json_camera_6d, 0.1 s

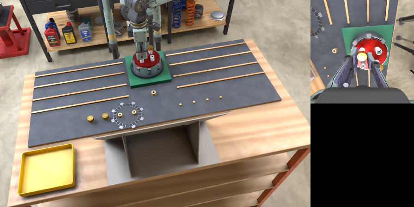R -60 -219 1156, 3 61 79, -13 -78 61, 23. Base. Camera 926, -3 -61 -79
{"arm": {"position": [-0.060, -0.219, 1.156], "rotation": [-0.991, 0.124, -0.056, -0.133, -0.783, 0.607], "gripper": 0.023}, "base": [0.000, 0.000, 0.000]}

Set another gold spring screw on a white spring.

{"arm": {"position": [-0.060, -0.216, 1.160], "rotation": [-0.991, 0.123, -0.056, -0.131, -0.783, 0.608], "gripper": 0.012}, "base": [0.000, 0.000, 0.000]}
